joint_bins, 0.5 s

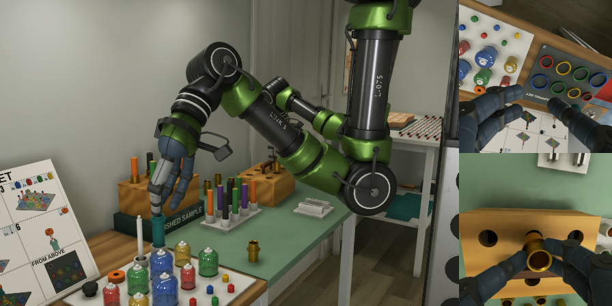R joints 24 1 109 -30 -94 -122, 431 -418 144, -1 12 -99, -3 99 12, 14, tips 0 -15 143, 12 16 146, -12 17 147. L joints 32 -6 140 -32 -98 -125, 363 450 285, 27 8 -96, -10 99 5, 25, tips 0 21 145, 12 -21 146, -12 -20 146. Torso joints 721. Base. Camera -18 1077 554, 37 -89 -25, -92 -39 0

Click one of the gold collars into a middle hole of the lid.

132 127 129 135 131 128 0 128 128 129 128 128 128 128 128 127 128 128 128 128 128 128 50 128 128 128 128 128 128 128 128 128 128 128 128 128
